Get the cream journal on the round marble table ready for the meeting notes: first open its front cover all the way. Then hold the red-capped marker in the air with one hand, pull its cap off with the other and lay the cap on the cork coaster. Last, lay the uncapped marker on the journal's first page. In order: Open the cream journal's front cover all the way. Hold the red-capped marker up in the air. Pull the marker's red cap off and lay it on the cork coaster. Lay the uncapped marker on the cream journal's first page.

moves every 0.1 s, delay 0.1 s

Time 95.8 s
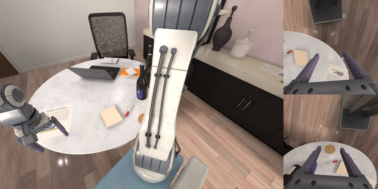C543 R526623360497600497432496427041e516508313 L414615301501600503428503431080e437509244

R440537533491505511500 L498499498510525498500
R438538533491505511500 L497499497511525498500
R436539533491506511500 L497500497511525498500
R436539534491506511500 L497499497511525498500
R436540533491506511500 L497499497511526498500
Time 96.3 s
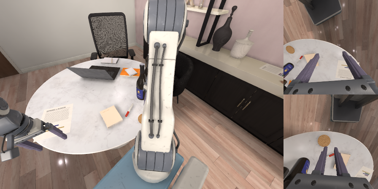C543 R504637372483598485429478433022e512521336 L413615300506598516410513458080e436508239

R437540533491506512500 L497499498511526498500
R437541532492506512500 L497499498511526499500
R437541532492506512500 L497499498511526499500
R437542530492506511500 L498500497511526499500
R437543529491505511500 L498500497511526498500
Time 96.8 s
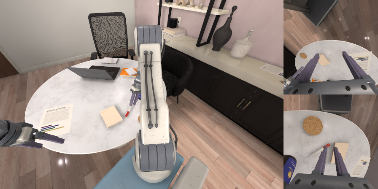C543 R480652384468592476429460442022e503540353 L412615299515595526402518493080e434507236

R440545523491505511500 L498500497510524498500
R444546517492505511500 L498499498509521499500
R456541508494505509500 L498499499507516499500
R470530503496504507500 L499499499
R484519500
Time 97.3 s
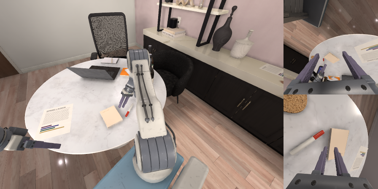C543 R459669391456584468431445452022e496562363 L411615299525591532404519522080e431508237

hold
hold
R499501500
hold
hold
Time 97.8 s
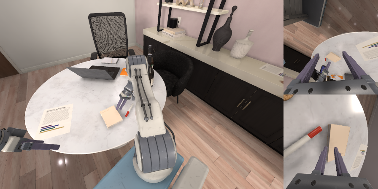C543 R456672390453582468432443454022e495565364 L411615298527591532405519525080e431508237

R499502499
R498505498
R496511496
R494516494
R491517492
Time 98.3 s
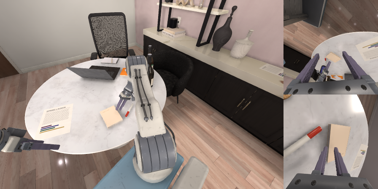C543 R455674390453582468432443453022e494566364 L411615298527591532405519525080e431508237

R489514491
R491508493
R494503495
R498496498
R499488499
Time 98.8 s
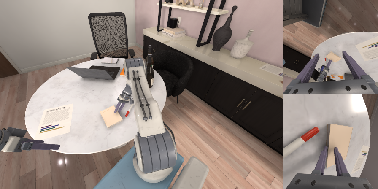C543 R452678387453582468432443454023e492568364 L411615298527591532405519525080e431508237

R497477498
R495467497
R489458493502500496500
R483454489505500492500
R477457484509500486500
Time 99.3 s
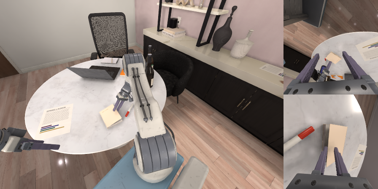C543 R450668386454583469431444453023e490556360 L411615298527591532405519525080e431508237

R473464481512500482500
R470472479514500479500
R469478479515500478500
R469483479515500477500
R469487480515500477500
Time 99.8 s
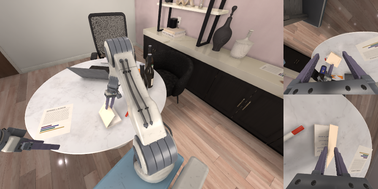C543 R440656379476596483421471446022e477539344 L411615298527591532405519525080e431508237

R469491480515500477500
R468494480516500478500
R469499480516500478500
R469503481516500477500
R469508481516501477500
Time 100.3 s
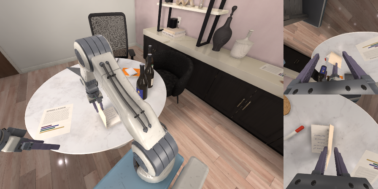C543 R428653371505600503418506443022e461539331 L411615298526591532405519525080e431508237

R469511481517501477500
R469516480517501477500
R469521480517500477500
R470528480515500479500
R472535482513500481500
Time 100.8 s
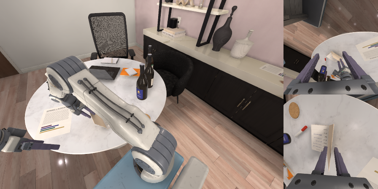C543 R417659363535591523425542449022e442556321 L411615298526591532405519525080e431508237

R478542485510500487500
R483545488
R489541492
R493533494
R490519493
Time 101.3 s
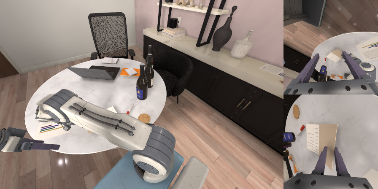C543 R409674358548582532432558454022e434580315 L411615298526591532405519525080e431508237

R487505491
R485492490
R486484491
R491485494
R495489497
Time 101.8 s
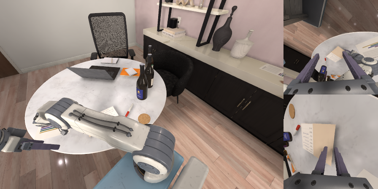C543 R405674355547582533432557454022e433582313 L411615298527591532405519525080e431508237

hold
hold
hold
hold
R501495500499501501500
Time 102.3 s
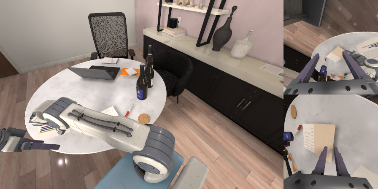C543 R404672354547582533432557454022e433582313 L411615298527591532405519525080e431508237

R504490503499503502500
R516484511498508505500
R531481521497513508500 L500500500
R545483531496517511500
R555486536495519512500 L501500501
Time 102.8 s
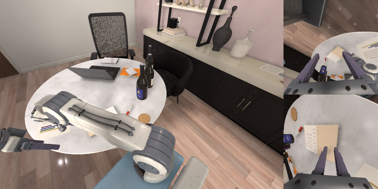C543 R409668358545585527426553459022e437570319 L411615298527591532405519525080e431508237

R560491539495520513500 L505503506
R561494540495521513520 L512507514
R562496541495521513500 L524513527
R562498541495521513500 L535519539500501500500
R562499541495521513500 L544523549
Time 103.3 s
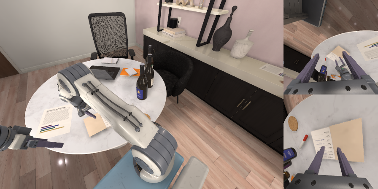C543 R431665373535593510410536478042e452555335 L415617303527591532405519525080e431509241

R562500541495521513500 L548525554
R561501541495521513500 L550526556
R561502541495520513500 L551526556
R562504541495520513500 L551527557501500500500
R562506541495520513500 L551527557
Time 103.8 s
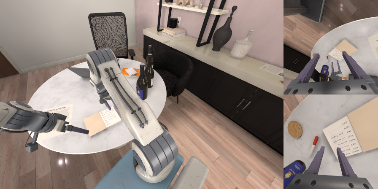C543 R454665389519598496402519502042e472551349 L432627324527591531405519526080e434516258

R562509540496521513500 L551527557
R559512538496520513500 L549526555501501500500
R548517530496518512500 L543522549
R535521521497514510500 L535518540
R520517512498509506500 L523512526
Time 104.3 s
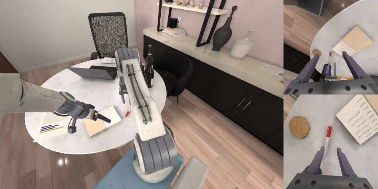C543 R475670403500599487404503526042e491558360 L450637344527591532405518526080e441527274

R510511506 L513506514
R503505502500502501500
hold
R500501500 L501500501
hold
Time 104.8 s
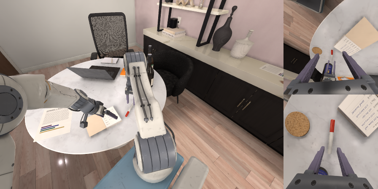C543 R479673405495599486405500532042e494560362 L455639349527591532405518527080e443530276

hold
R500500500
hold
R500502499
R500507499
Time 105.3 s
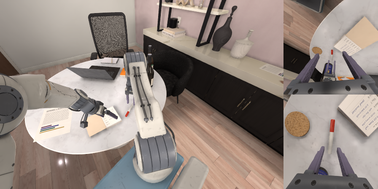C543 R479674405495599486405500532042e493560362 L455639349527591532405518527080e443530276

R500515497
R499522497
R499523497500501500500
R499519497
R499512498
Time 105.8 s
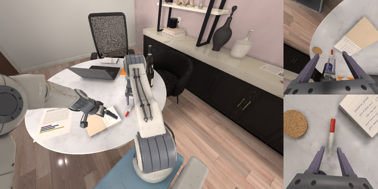C543 R479680404495599486405500532042e493565363 L455639349527591532405518527080e443530276

R500506499
hold
R500501500
R500500500500500500460
R500500500500500500460
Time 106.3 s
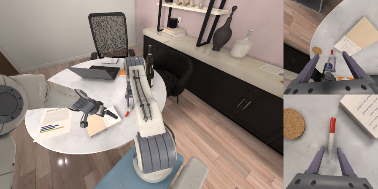C543 R479682404495599486406500533040e493566363 L455639349527591532405518527080e443530276

R500500500500500500475
hold
hold
hold
R500494500 L504500504
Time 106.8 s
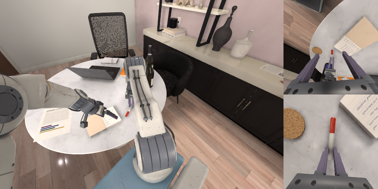C543 R479682404495599486406500533015e493566363 L455639349527591532405518527080e443530276

R500487500500499501500 L509500510
R503469500501499505500 L521501523
R507454500503498510500 L533503536500500500462
R518443500504497515500 L544504548
R528442500505496518500 L550506554
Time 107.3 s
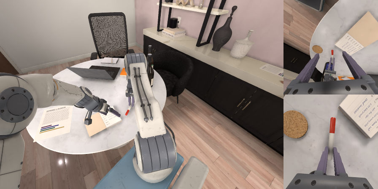C543 R480673404490599488405494532015e497556361 L461639356527591532405519527080e447535281

R534451500505496518500 L553508557
R533463500505497516500 L552512557
R524477500 L546518550
R514488500502499506500 L537523541
L524521527
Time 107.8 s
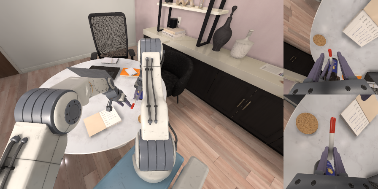C543 R490657404470595492407473527015e510545357 L479644377527591531405518527042e457555293

L514515515
L506507507
hold
hold
hold
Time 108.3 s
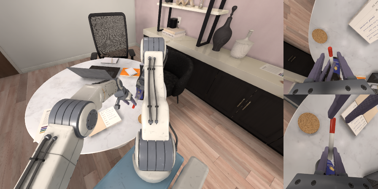C543 R492657404469595493408472527015e511545357 L484648382527591532405519527042e459562295

hold
R500500500 L501502501
L502506502
L504514505
L506521507
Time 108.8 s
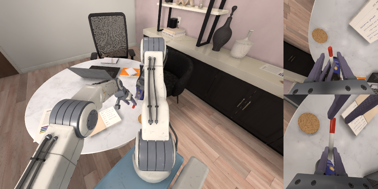C543 R491657404469595493408472527015e511545357 L485649383527591532405519527042e459564295

L506521507
L505518506
L503511504
hold
hold
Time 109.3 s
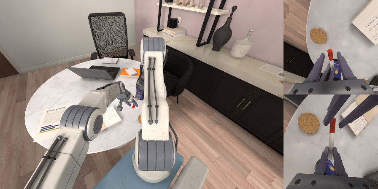C543 R491657404469595493408472526015e511545357 L486656385527591532405519527042e460572297

hold
hold
L500500500501500500460
L500500500500500500460
L500499500500500500475
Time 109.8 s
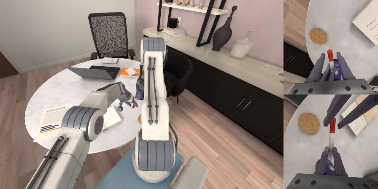C543 R491657404469595493408472527016e511545357 L487656385527591532405519527016e460572297

hold
R500500499
hold
hold
hold
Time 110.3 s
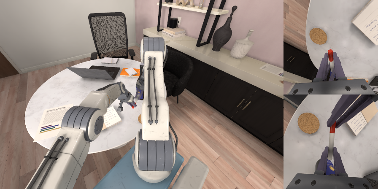C543 R491657404469595493408472527015e511545357 L487656385527591532405519527016e460572297

hold
hold
L499500498
L498500493
L496500487
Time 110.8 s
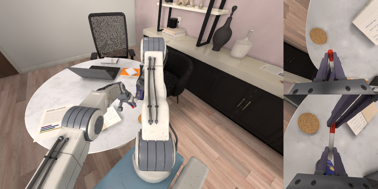C543 R491657404469595493408472527015e511545357 L487656385527591532405519527016e460571297

L493499478
L491500470
L490500466
L490502466
L492500475
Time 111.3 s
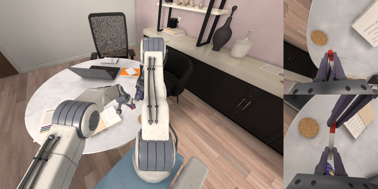C543 R491657404469595492408472527016e511545357 L484657378527590533405519526016e459559294

L497499489
hold
hold
hold
hold
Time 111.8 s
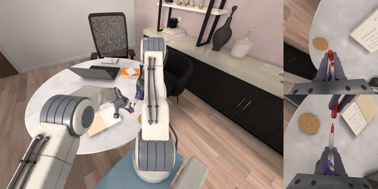C543 R491657404469595493408472526015e511545357 L483656373527591532405518527016e459557293

L503502500501502500500
L509504501501504502500
L520511502502509504500
L532517504504515507500
L540525504505519509500
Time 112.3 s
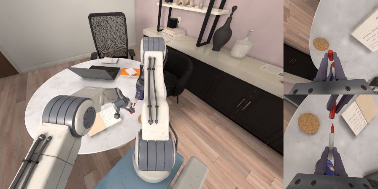C543 R491657404469595493408472527015e511545357 L486658374526591532407516532016e461560294

L544531505506522511500
L542538505505520510500
L537544504505518509500
L526543503
L516538501502507503500
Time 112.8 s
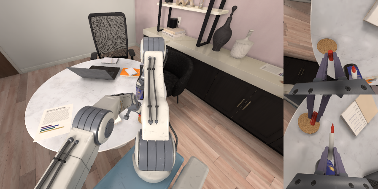C543 R491657404469595493408472527015e511545357 L502671376523592531417502555016e471576295

L507528501
L503519500
hold
L500505500500500500520
L500503499
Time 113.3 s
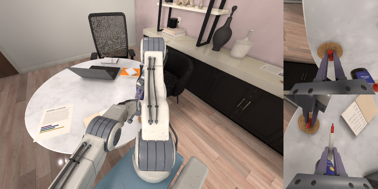C543 R491657404469595493408472527015e511545357 L504680376523592531419500559016e472584296

hold
hold
hold
hold
R495500498500499499500 L500499499
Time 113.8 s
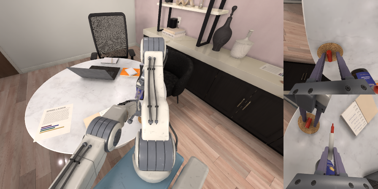C543 R491657404469595493408472527015e511545357 L504680376522592531419500558035e472584296

R488502496499497497500 L498495498
R472505491499493494500 L492485494
R457508485498489491500 L484474489
R443511480498485488500 L469465482
R436512477497484486500 L454462476
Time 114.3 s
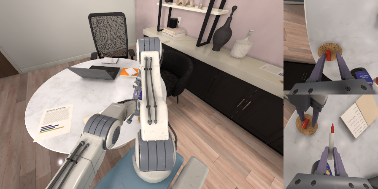C543 R483658401476596489404478520015e501545356 L502676374523592531419500558036e470574295

R432514476497483486500 L441464473
R431516476497483486500 L434467471
R430519476498485488500 L431471471
R431522476499488491500 L430473471
R437527478 L430475471
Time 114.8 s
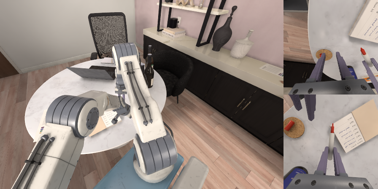C543 R458664392496598483400496499015e479552354 L480663364523592531419500558036e457552291

R446532481500496497500 L433478473
R462533486 L445482478
R477529492 L460488484
R490522496 L477493490
R496514499
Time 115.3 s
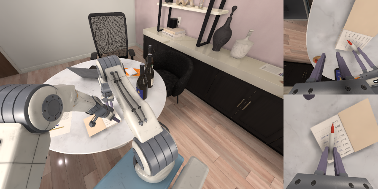C543 R441675386501598483400500494015e468563352 L458656355523592531419500558036e446542286

hold
R500503500500500500521
hold
hold
hold
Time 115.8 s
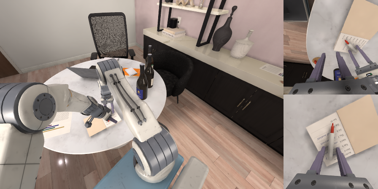C543 R440678386501599483400500494036e468564353 L456655355522592531419500558036e445542286

hold
hold
hold
hold
hold
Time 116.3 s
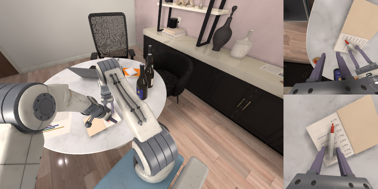C543 R440678386501599483400500494037e468564353 L456655355522592531419500558036e445542286

hold
R501498500
R501494501
R500483503
R500469506
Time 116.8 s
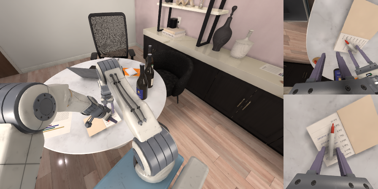C543 R441677386501598483400500494036e468563352 L456655355522592531419500558036e445542286

R499452509
R500439511
R499438511
R500445509
R500462506
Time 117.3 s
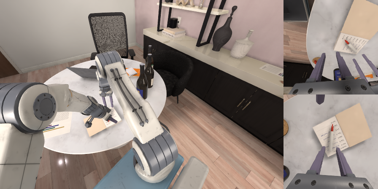C543 R440659390501599483400500494036e471552349 L456655355522592531419500558036e445542286

R500478503
hold
R500496501
hold
hold
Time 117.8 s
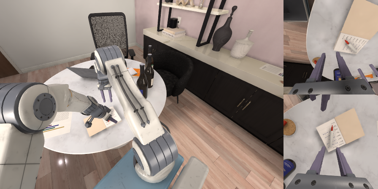C543 R440651391501599483400500494036e472550349 L456655355522592531419500558036e445542286

hold
hold
hold
hold
hold
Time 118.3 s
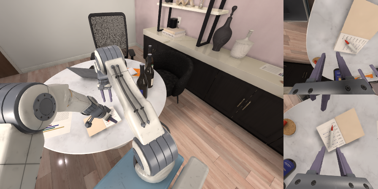C543 R440651391501599483400500494036e472550349 L456655355522592531419500558036e445542286

hold
hold
hold
hold
hold
